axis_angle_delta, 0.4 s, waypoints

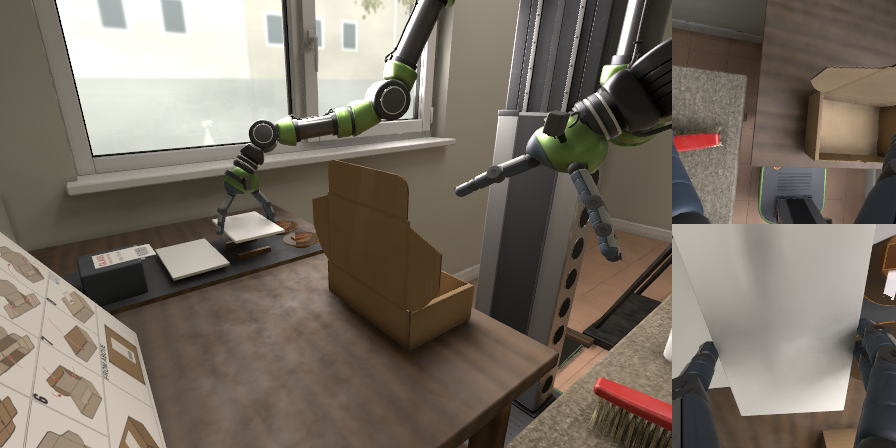R 599 -409 87, 0 0 -100, -100 2 0, 126, tips 0 -72 146, 12 72 147, -12 72 146. L 468 255 243, 50 -12 -86, -1 -99 14, 126, tips 0 103 127, 12 -103 129, -12 -103 129. Base. Camera 926 486 410, -54 -77 -34, -82 58 -2

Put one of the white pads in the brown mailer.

right position: -2.5 0.6 1.3; rotation: -0.07 -0.18 0.98 21.1; gripper: 11.2; thumb: 0.0 1.0 0.3; index: 0.0 -0.8 0.3; middle: 0.0 -0.8 0.3
left position: 0.0 0.0 0.1; rotation: 0.07 -0.92 0.38 0.1; thumb: 0.0 0.0 0.0; index: 0.0 0.0 0.0; middle: 0.0 0.0 0.0
base: 0.0 0.0 0.0
